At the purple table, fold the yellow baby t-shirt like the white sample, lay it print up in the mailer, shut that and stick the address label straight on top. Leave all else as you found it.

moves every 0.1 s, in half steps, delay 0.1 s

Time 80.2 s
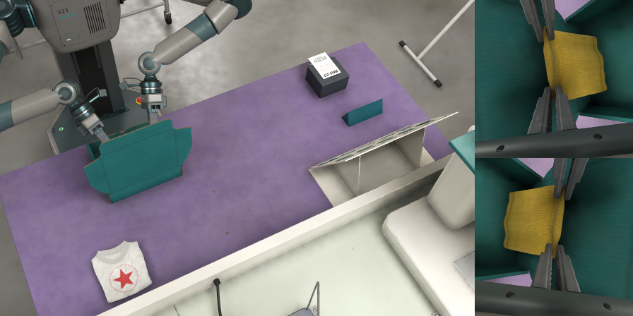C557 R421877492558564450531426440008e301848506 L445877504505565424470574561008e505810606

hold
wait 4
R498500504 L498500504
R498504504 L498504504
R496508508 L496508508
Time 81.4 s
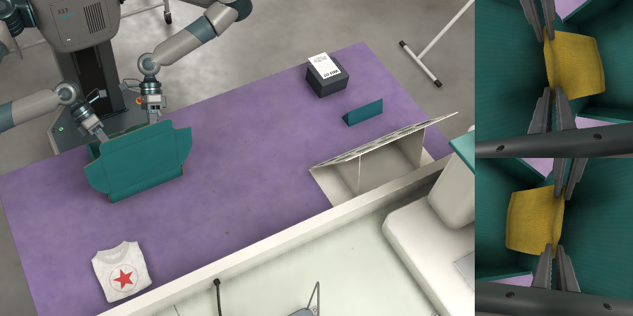C557 R420879493558564450530426440008e300850506 L444879505506564423470574560008e506812605

R485510530 L485510530e500504498
R483512534 L483512534e500502498
R483514534 L483512534
R483516532 L483516534
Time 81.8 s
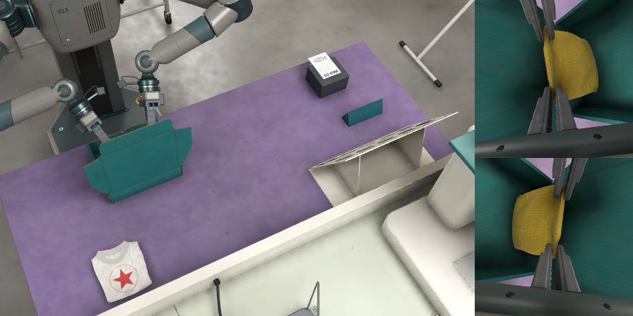C557 R418881498558564450530426440008e299850506 L442881510506564423470574560008e506813605

R485520532 L485520532502500500500
R485524530502500502500 L485526532
R485528532 L485528530504500502500
R483530532504500502500 L483532532504500502500
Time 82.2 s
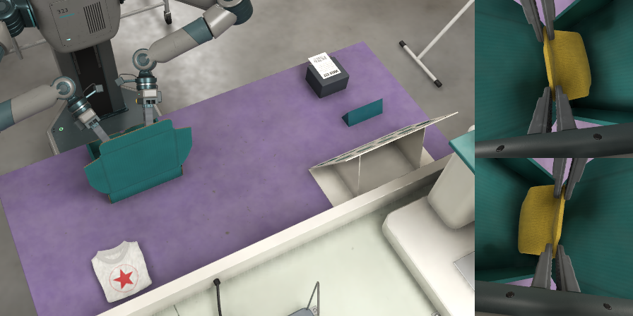C557 R415885503558565450531426440008e298853507 L439885516506564424470574560008e506815605

R483532534506500502500 L483530532506500504500
R483532534506500504500 L483532534506500504500
R483532536508500504500 L483532536508500504500e498512494
R483532536510500506500 L481532538510500504500
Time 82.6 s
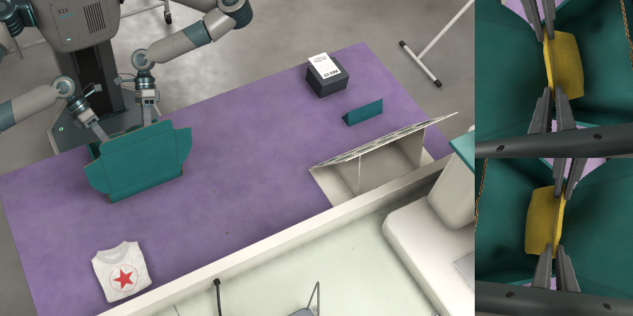C557 R412891509557567452532429438008e297856507 L436891521504567426468571563008e507819604

R481534538512500506500 L481532538512500506500
R481532536514500508500 L481530536514500508500
R481532536514500508500 L483532536514500508500
R483530532514500508500 L483530534514500508500
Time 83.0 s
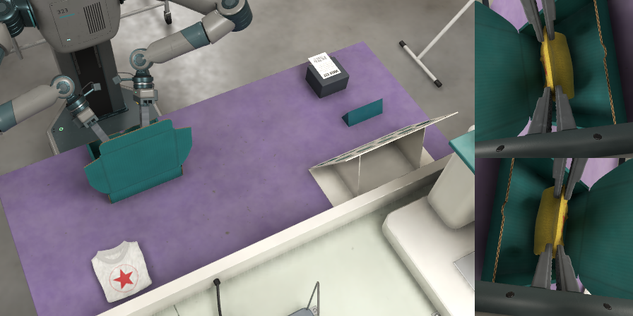C557 R409897515555572457534434433008e297859508 L433897527502572431466566567008e506821603

R485530532516500510500 L485532532516500508500
R485530530516500510500 L485530530518500508500e498502496
R485530530518500510500 L485530530518500510500e498500498
R485530530518500510500 L487528528518500510500
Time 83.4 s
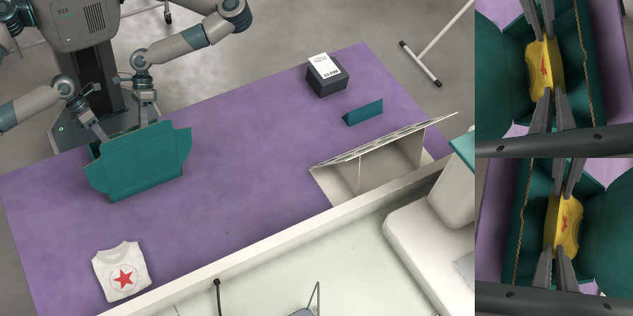C557 R407902520551578464537443427008e297860508 L431902532498578438463557573007e506822603

R487526526516500508500 L487526526516500510500
R490520520512500508500 L490520520514500506500
R494514514510500506500 L492516514510500504500
L496508508
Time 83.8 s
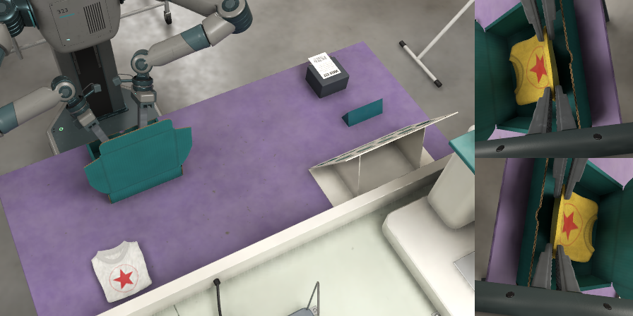C557 R405907524547584472539451422008e297861508 L429907536495584446461548578007e506823603

L498502506502500502500
hold
hold
hold
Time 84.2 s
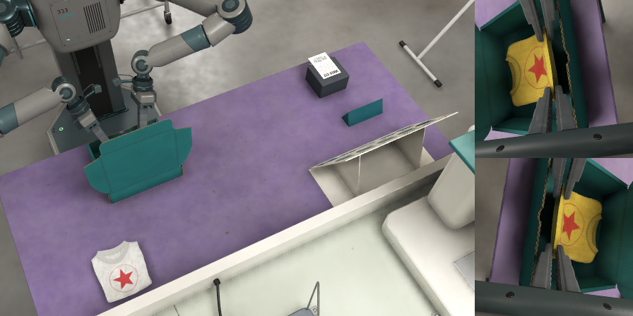C557 R404908524546585473540453421008e297861508 L428907537494584447460547579007e506823603

hold
R498500504504500502500e500492498 L500500502504500502500
R496500506510500506500 L498502504510500506500
R496502508518500510500 L498502508520500510500
R496502510526500513500 L494502510526500513500
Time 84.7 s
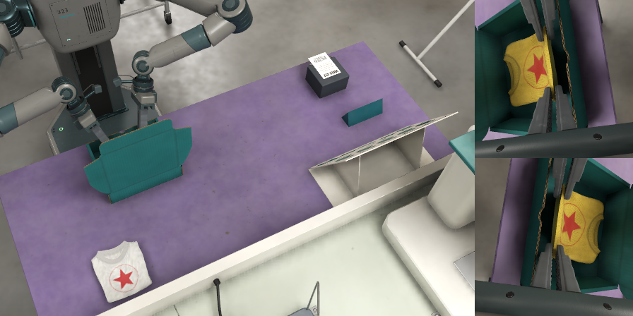C557 R404908525545586476541457420008e297860508 L428908537492586450460543581007e507823603

R494504512530500515500 L494502512530500515500
R494502512532500515500 L492504512530500515500e498486500
R494500512526500513500 L494502510526500513500e496488498
R496500510520500510507 L494500508520500512508e496494496
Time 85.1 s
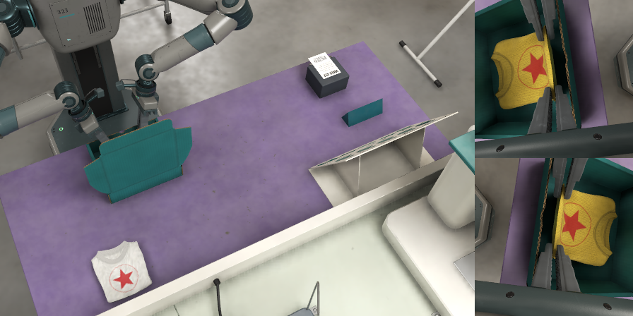C557 R403909526537593492544475414008e298858507 L427909539485593465457525587007e507820604

R498500506512500506500
R500500502506500504510 L500498502506500504506
R500498498
R500494498 L502494498500500500500
